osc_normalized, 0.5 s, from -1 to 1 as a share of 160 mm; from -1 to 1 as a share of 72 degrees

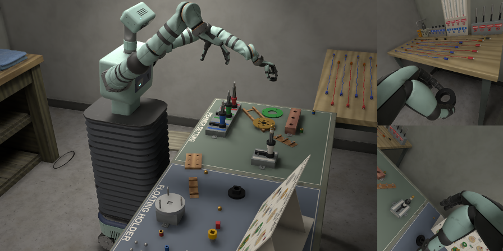R 580 -330 1365, 0 0 -100, 100 0 0, 81, tips 13 -10 103, 18 89 104, 3 90 105. L 692 416 998, 41 -29 -87, -57 -82 1, 20, tips 13 -17 104, 12 -61 105, 5 -38 53. Base. Camera 1034 -1822 1952, -31 82 -49, 94 34 -3

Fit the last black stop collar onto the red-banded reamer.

[-0.003, 0.000, 0.002, 0.000, 0.000, 0.000, -1.00, 0.000, 0.000, 0.000, 0.000, 0.000, 0.000, 0.000, 0.000, 0.000, -0.021, -0.031, 0.467, 0.000, 0.000, -0.007, 0.89, 0.000, 0.000, 0.000, 0.000, 0.000, 0.000, 0.000, 0.000, 0.000, 0.000, 0.000, 0.000]
